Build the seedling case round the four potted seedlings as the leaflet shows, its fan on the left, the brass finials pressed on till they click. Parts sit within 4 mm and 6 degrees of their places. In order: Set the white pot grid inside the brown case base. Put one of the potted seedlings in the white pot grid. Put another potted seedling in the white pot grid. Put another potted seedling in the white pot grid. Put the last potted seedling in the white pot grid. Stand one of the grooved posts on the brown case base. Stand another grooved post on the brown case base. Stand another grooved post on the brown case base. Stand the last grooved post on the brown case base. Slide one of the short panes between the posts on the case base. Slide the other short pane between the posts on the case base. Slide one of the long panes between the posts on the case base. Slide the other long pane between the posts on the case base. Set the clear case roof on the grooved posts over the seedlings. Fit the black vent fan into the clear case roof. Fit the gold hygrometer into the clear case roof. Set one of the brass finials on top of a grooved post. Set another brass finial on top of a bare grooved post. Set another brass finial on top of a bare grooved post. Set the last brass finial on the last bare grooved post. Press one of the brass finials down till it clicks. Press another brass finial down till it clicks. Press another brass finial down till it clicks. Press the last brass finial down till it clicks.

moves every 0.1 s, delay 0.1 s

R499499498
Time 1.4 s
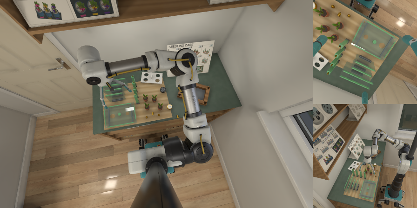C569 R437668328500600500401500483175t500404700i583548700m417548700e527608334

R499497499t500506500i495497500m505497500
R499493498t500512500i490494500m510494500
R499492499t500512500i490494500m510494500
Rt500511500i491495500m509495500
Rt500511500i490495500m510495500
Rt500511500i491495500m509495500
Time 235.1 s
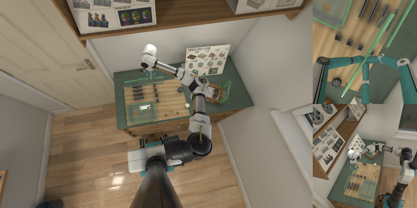C570 R491727393499600501491499600003t500492696i505505696m495505696e567673344

R571479504500507500500e557477483
R571480504500507500500e553483480
R571481503500507500500e549489478
R571481504500507500500e546491476
R571482504500506500500e543492475
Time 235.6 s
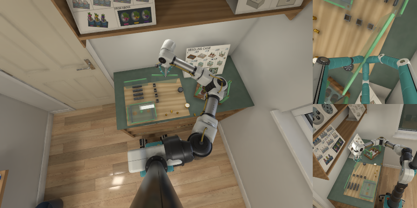C570 R522719396498600502502498600003t500492696i505505696m495505696e593665335

R571483504500506500500e541491474
R571483504500506500500e539490473
R571483504500507500500
R572484504501507500500
R572484504501507500500
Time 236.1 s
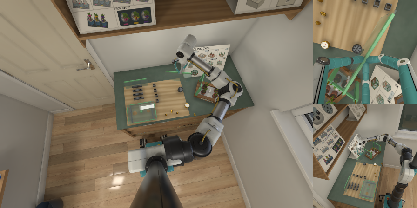C570 R550713399498600502511498599003t500492696i505505696m495505696e608661325

R572485504501507500500
R572485504500506500500
R572486504500506500500
R572486504501506500500
R572487504501507500500e515491484
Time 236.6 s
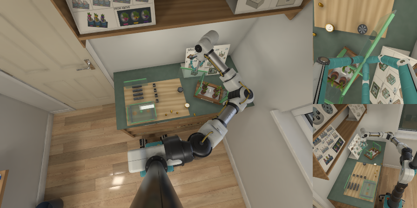C570 R580707401497600503520498598003t500492696i505505696m495505696e617658316

R572488504501507500500
R572488504501507500500
R572489504500507500500
R572489504501506500500
R569490503500505500500
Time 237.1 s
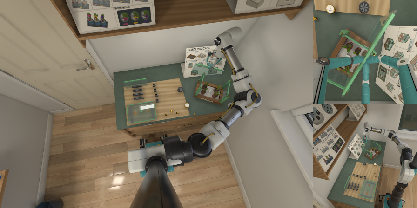C570 R606704404496600504528497596003t500492696i505505696m495505696e620656312

R564491502501504500500
R553492502500503499500
R541496501500502499500
R533507501500502499500
R529519500e494501507
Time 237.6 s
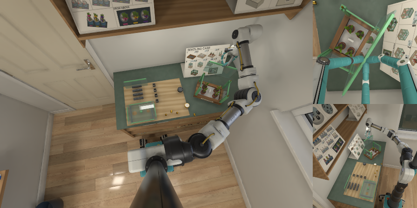C570 R632701406496600504533498594003t500492696i505505696m495505696e617653315

R521528499e497504503
R511530499e499507500
R503522498e499508499
hold
hold
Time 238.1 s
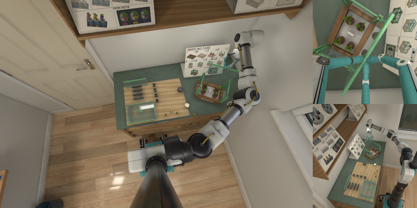C570 R638711406496600504534497594003t500492696i505505696m495505696e618655314

hold
hold
hold
hold
hold
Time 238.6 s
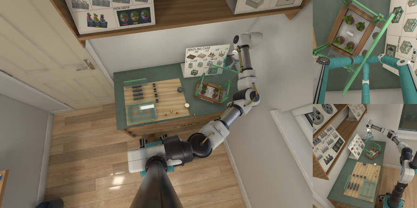C570 R638712406497600504534497594003t500492696i505505696m495505696e618656314

R497498497
hold
hold
hold
R499498499501500501500
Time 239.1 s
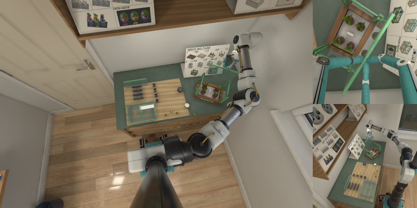C570 R638712406497600504534497594003t500492696i505505696m495505696e618656314

R500498500501499501500
R500498500
R500498500
R499499499
R499500498
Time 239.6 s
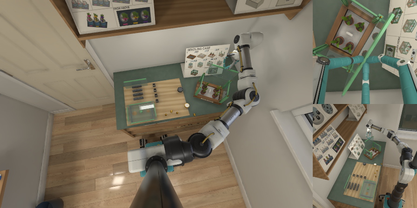C570 R639712407496600505534497594003t500492696i505505696m495505696e618656314

R498501498
R498501498
R498500498
hold
hold
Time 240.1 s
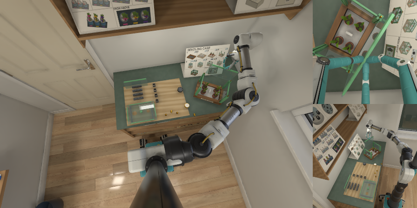C570 R639713407496600505534497594003t500492696i505505696m495505696e618656314

hold
R498499497
hold
R498501496
R499502497
R500503497
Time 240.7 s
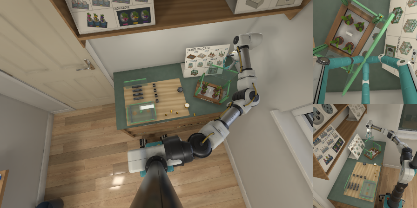C570 R639714407496600505534497594003t500492696i505505696m495505696e618656314

R500503497
R500503497
R499504497
R499505497
R498505498
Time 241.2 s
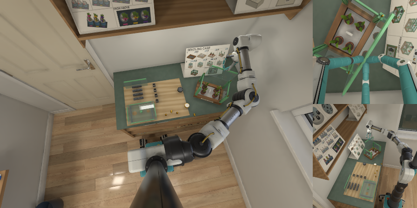C570 R639717407496600505534497594003t500492696i505505696m495505696e618657313

R498503498
R498501498
hold
hold
hold
R497509499499500499500
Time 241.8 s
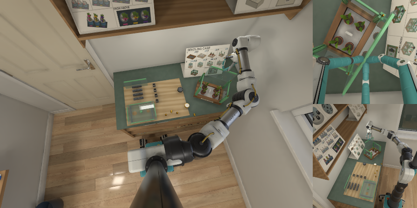C570 R639718407496600505534497594003t500492696i505505696m495505696e618658313

R495520500498500498500
R494532501
R494538502498500498500
R496542500
R497544499
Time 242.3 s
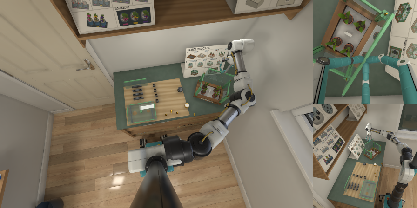C570 R638729408497600502534499594003t500492696i505505696m495505696e617661315

R498544498500500499500
R499542498
R499534497
R498525497
R498514498
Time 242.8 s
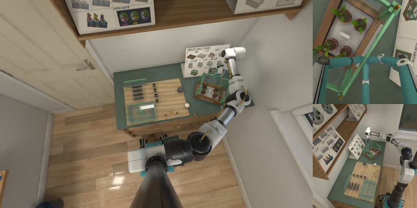C570 R638747408498600502533499594003t500492696i505505696m495505696e615668316

R498506497
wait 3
Rt500507497i495495498m504495498
Rt500501500i500500501m500500501
Rt500499500i501500500m499500500
Rt500499500i501501500m499501500
Rt500498499i502501499m498501499
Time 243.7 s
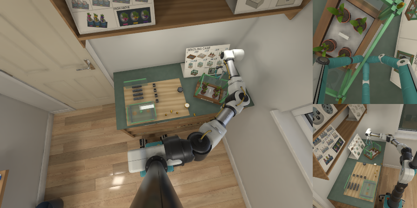C570 R638749408498600502534499594006t500490697i506506697m494506696e615669316

Rt500498500i503501500m497501500
Rt500492501i509503501m492503501
Rt500492502i509503502m491503502
Rt500493502i508503502m491503503
Rt500494502i507503502m492503503
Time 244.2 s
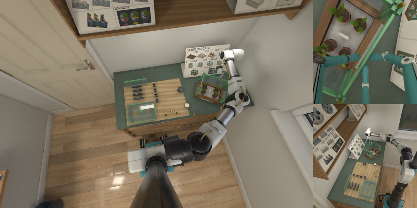C570 R638749408498600502534499594024t500481698i515510698m485510697e615669316

Rt500495501i506503501m494503501
hold
Rt500498500
hold
hold
R498487498t500502500i499499500m501499500e497493506
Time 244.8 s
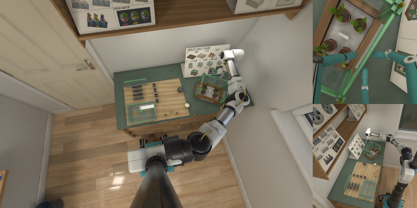C570 R638749408498600502534499594038t500475699i522513699m478513699e615669316

R498474498t500503499i497498499m503498499
R494459498t500512497i486491496m514492496
R487453497t500501500i500499500m500500501
R478461497t500509498i490494497m510494497
R470474497500499500500t500495502i506504503m494503503
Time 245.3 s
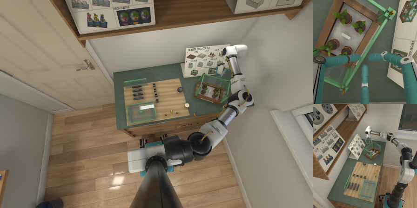C570 R636737408498600502534498594024t500481698i515508698m484509698e616665315

R462488497i504503502
R455495497500498500500
R445498496500497500500
R436500496500495500500t500499500e498504503
R429500496499494500500e495503504
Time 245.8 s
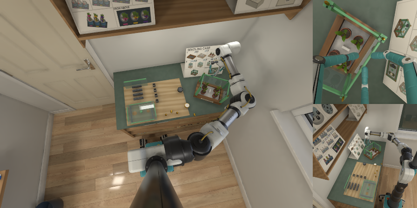C570 R617733407499600502530498595031t500478700i519511700m481511700e619665312

R426501496499494500500
R425501496499494500500
R426501496500494500500
R426501496500493501500
R426500496500493501500
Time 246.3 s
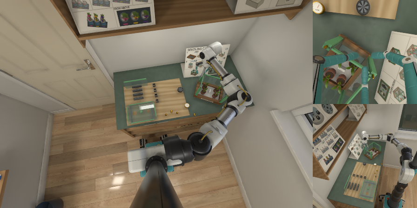C570 R588734406499600502522499598032t500477700i519511700m481511700e615667316

R425501496500493500500e479506520
R426501496500494500500e477506521
R426501496500494500500e474505523
R426500496500494500500
R426500496500493500500
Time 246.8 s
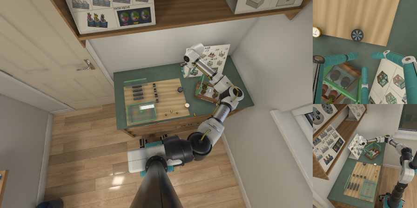C570 R562735405499600501514499599032t500477700i519511700m481511700e608669323

R426501496500493500500
R426501496500493500500
R426501496500493500500
R426500496500493500500e457504524
R426501496500494500500e455502523
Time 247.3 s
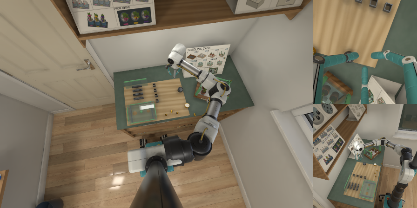C570 R530736404500600501503499600032t500477700i519511700m481511700e590672335

R426501496500494500500
R426501496500494500500
R426500496500493500500
R426501496500493500500
R426501496500493500500
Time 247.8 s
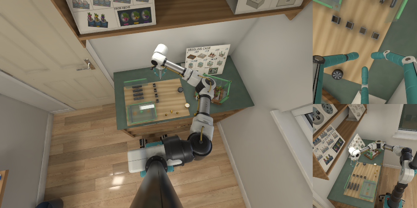C570 R501737403500600500494500600032t500477700i519511700m481511700e570673343

R426501497500494500500e440498511
R426501496500494500500e438494509
R427501496500494500500
R429501496500494500500
R434500497501495500500
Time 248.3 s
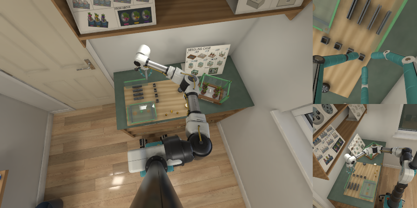C570 R472738402500600499486501599032t500477700i519511700m481511700e545671346

R445501497
R456502498501498500500
R463510502
R466519506
R474526510501499500500
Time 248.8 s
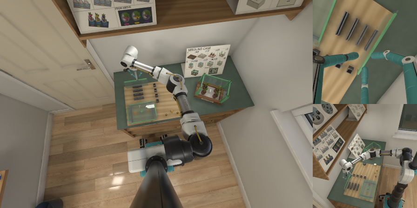C570 R455740402501600500483501599032t500477700i519511700m481511700e528670345

R483528510
R493520507
R498511503
hold
hold
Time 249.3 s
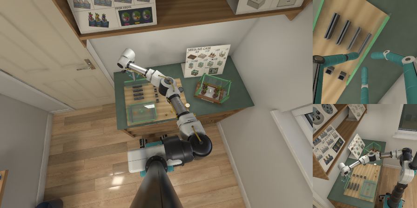C570 R450748405501600500482500598032t500477700i519511700m481511700e516672341

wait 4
R500499499
hold
hold
R500499498
hold
hold
hold
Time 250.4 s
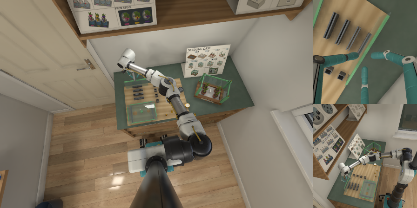C570 R450749406500600500482500598032t500477700i519511700m481511700e516673341

R500508498499500501500
R499516498
R499521498
R499519499
R499512498
